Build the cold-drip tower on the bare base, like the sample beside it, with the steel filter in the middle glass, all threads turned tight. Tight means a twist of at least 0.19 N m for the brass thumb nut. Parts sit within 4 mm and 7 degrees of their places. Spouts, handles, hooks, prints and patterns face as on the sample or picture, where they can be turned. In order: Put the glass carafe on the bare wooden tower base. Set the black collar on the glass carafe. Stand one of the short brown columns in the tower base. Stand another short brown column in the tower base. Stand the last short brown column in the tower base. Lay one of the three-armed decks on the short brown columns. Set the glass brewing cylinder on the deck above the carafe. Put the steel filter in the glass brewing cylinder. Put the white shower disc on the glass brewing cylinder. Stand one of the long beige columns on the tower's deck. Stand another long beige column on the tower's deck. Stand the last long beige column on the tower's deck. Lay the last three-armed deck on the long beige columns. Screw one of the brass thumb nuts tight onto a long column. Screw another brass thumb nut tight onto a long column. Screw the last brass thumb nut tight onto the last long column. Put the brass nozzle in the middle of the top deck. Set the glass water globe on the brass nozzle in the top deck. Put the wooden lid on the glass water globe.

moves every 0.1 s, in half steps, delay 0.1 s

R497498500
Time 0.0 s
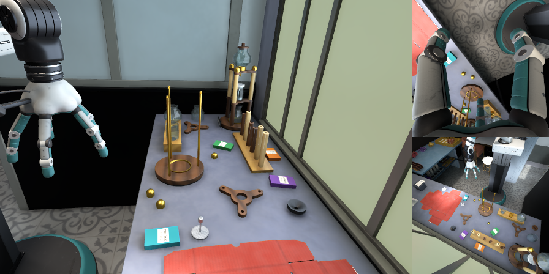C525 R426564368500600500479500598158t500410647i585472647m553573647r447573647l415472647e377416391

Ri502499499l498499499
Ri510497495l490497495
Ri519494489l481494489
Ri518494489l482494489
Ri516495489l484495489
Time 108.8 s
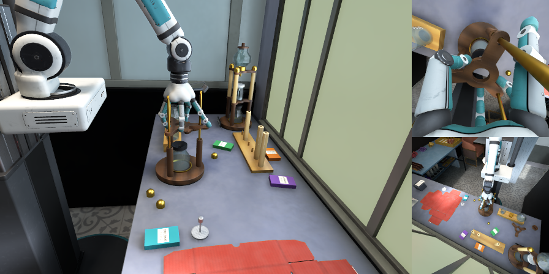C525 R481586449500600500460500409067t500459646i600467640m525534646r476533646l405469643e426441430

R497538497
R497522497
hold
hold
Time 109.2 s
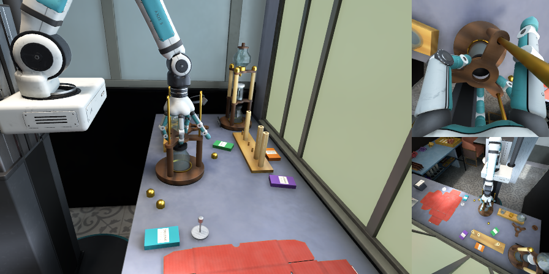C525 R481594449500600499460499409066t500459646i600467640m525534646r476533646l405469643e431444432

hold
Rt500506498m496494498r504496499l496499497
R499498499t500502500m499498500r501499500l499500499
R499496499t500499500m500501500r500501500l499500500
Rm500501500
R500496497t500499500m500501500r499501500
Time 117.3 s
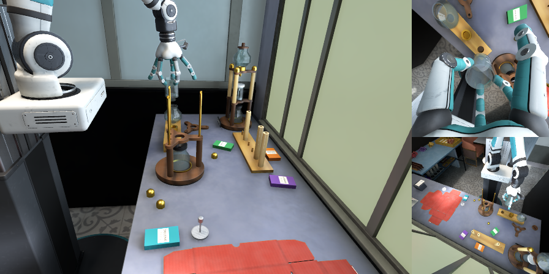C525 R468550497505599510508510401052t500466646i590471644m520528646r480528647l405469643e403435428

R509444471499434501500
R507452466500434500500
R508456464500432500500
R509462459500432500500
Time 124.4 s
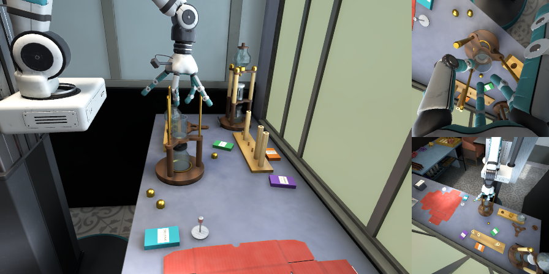C525 R482556447495600493524508597037t500473647i613464629m516522647r484522647l390464632e406435424

R514468438501514499500t500505500m497496499r503496499
R521494425500516497500t500503499i499500501m498497499r502497499
R526524409500520497500t500507497i496501503m496495498r504495498l499500499
R528544399500524497500t500501500i500499500m501500500r500501500l497499497
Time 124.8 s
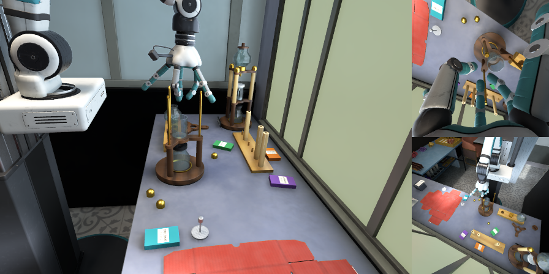C525 R486553434495600494534507594028t500478646i613464629m513518646r487518646l390464632e404435422

R529554395502526496500t500503499i499500501m498498499r502498499l498499498
R528556394502528496500t500498502i502499498m501502501r499501501l497499497
R530556392500530494500l496499496
R530556392499530496500m501501501r499501501
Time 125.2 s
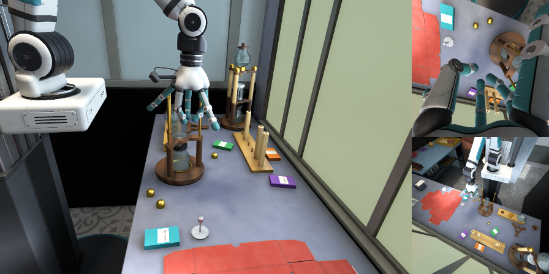C525 R493566409497600497554504584025t500479646i611464631m512517646r488517646l390464632e417437417

R528556394500530497500i503499497
R529558395502530496500
R528564399500528494500
R525570405499526496500
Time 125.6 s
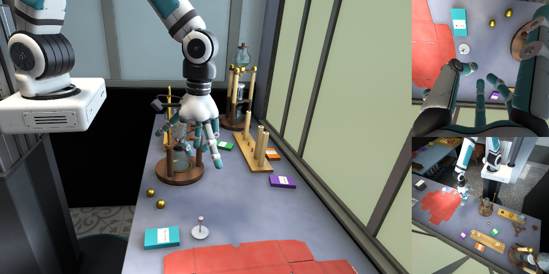C525 R498577390498600499570502572026t500479647i611464631m513517647r488517646l389464631e428441411

R521582422500524497500
R516592440500520497500
R509590462500516497500
R505578482500510497500
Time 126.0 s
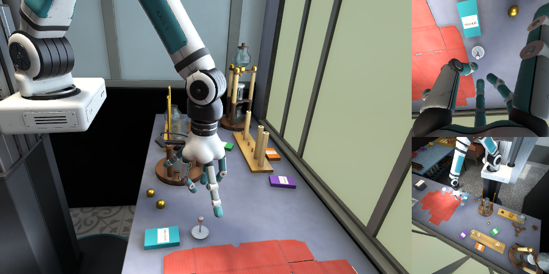C525 R503597374499600500581500559027t500479647i612463630m513517647r488517646l389464631e445454398

R500556494500506497500
R500536500
R499516501
hold
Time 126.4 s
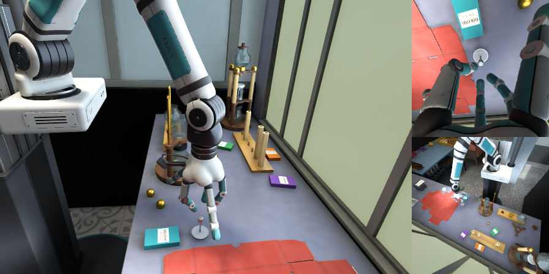C525 R503606373500600500583500556027t500479647i612463630m513517647r488517646l389464631e450459395

hold
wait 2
R497498503
hold
hold
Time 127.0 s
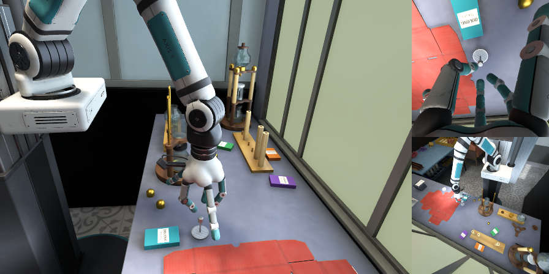C525 R503606374500600500583499556027t500479647i612463630m513517647r488517646l389464631e450459395

hold
R497510500
R497522500500502500500
R497534500
R497540500
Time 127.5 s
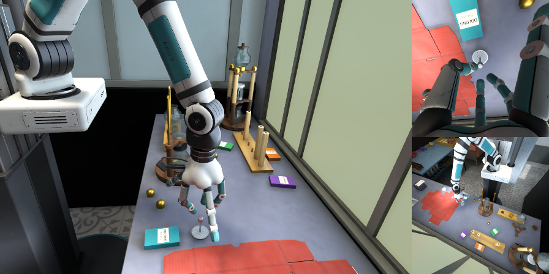C525 R503609374500600500583500556027t500479647i612463630m513517647r488517646l389464631e453461394

R497536500499500501500
R497526500
R499512501
hold
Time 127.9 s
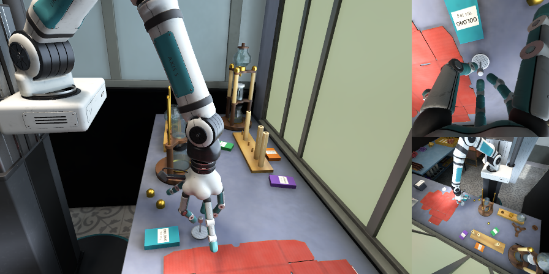C525 R503616374499600500583501556027t500479647i612463630m513517647r488517646l389464631e456465393

hold
hold
R499500499t500504500i501500499m498497500r502497500l498499498
Rt500506500m497496500r503496500
Rm497496500
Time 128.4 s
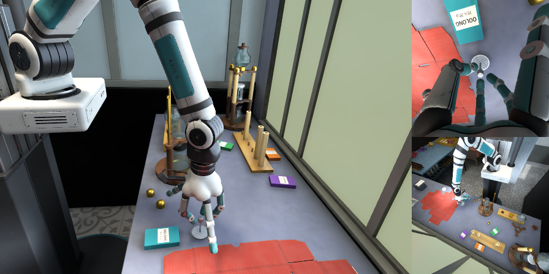C525 R503617373500600500583501556022t500482647i611464631m511516647r489516647l389464631e456466393

Rt500506500m497496500r503496500
Rt500506500m497495500r503496500
Rt500506500m497495500r503496500
Rt500506500m496495500r503496500
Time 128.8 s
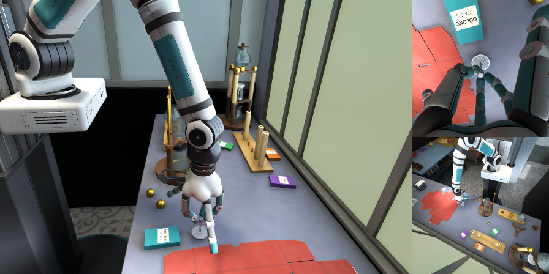C525 R503617373500600500583501556011t500488648i611464631m509511647r492512647l389464631e456466393

Rt500503498m498498498r501498498
Rt500506496i500500499m497496496r503496497l500500499
Rt500509493i497501502m495493494r505493495l503501503
Rt500510494i494502505l506502505
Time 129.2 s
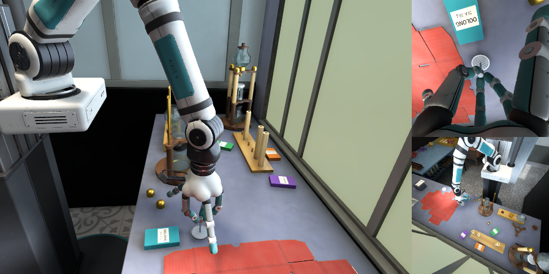C525 R503617373499600500583501556009t500489647i608465633m508511647r492511647l391464633e456466393

Rt500509495i494502505l506502505
Ri496501503l506502505
Rl506502505
Ri498500501
